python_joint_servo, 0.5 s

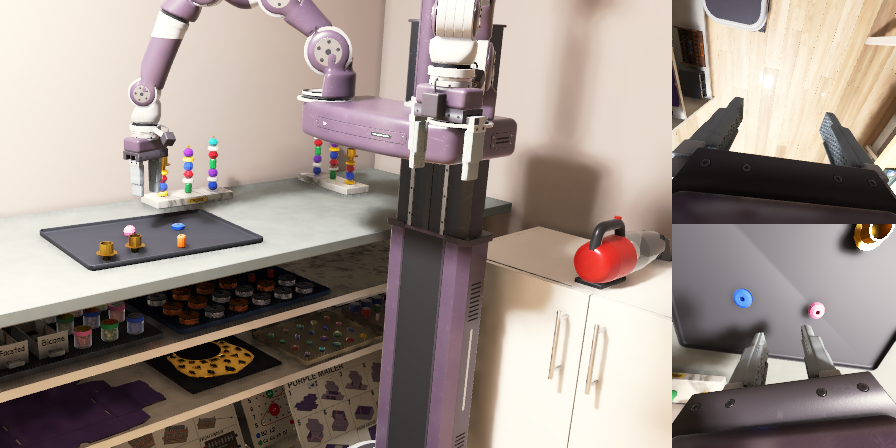R joints 43 45 29 85 -2 22 34, 356 -468 107, -1 0 -100, 97 25 -1, 42. L joints 34 8 19 116 0 37 -34, 325 364 308, 0 0 -100, 0 100 0, 94. Torso joints 871. Base. Camera 1281 1111 534, -67 -69 -26, -72 69 5
right.servo_j([0.752, 0.781, 0.501, 1.476, -0.027, 0.388, 0.588])
right.gripper.move(0.042)
left.servo_j([0.589, 0.147, 0.328, 2.019, 0.000, 0.649, -0.589])
left.gripper.move(0.094)
torso.move(0.871)
base.move(0.000, 0.000, 0.000)

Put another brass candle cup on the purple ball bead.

right.servo_j([0.587, 0.825, 0.507, 1.445, -0.019, 0.365, 0.381])
left.servo_j([0.590, 0.146, 0.328, 2.020, 0.001, 0.649, -0.591])
